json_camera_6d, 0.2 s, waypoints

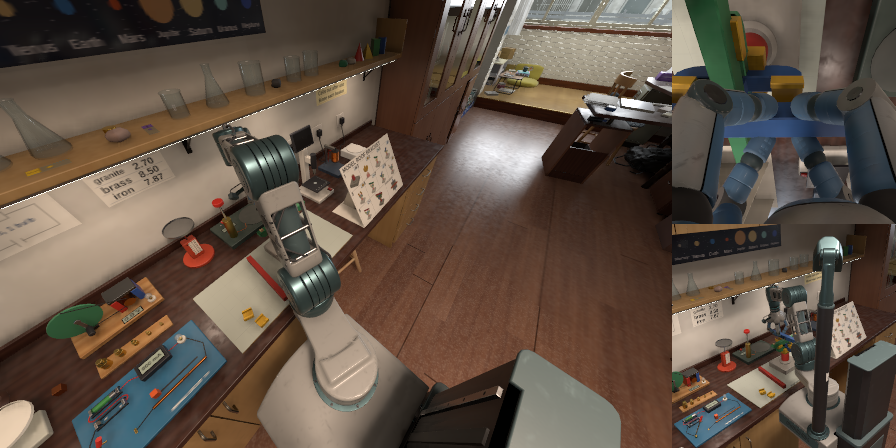R -238 -69 827, 11 59 80, -12 -79 60, 25, tips 0 -20 155, 21 0 155, 0 23 157, -24 0 156. Base. Camera 777, 0 -69 -72
{"arm": {"position": [-0.238, -0.069, 0.827], "rotation": [-0.987, 0.162, 0.015, -0.121, -0.791, 0.600], "gripper": 0.025, "thumb": [0.000, -0.020, 0.155], "index": [0.021, 0.000, 0.155], "middle": [0.000, 0.023, 0.157], "ring": [-0.024, 0.000, 0.156]}, "base": [0.000, 0.000, 0.000]}

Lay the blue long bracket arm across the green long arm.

{"arm": {"position": [-0.239, -0.061, 0.834], "rotation": [-0.986, 0.167, 0.023, -0.121, -0.796, 0.593], "gripper": 0.009, "thumb": [0.000, 0.001, 0.144], "index": [-0.011, 0.002, 0.135], "middle": [-0.002, -0.016, 0.131], "ring": [0.012, 0.002, 0.132]}, "base": [0.000, 0.000, 0.001]}
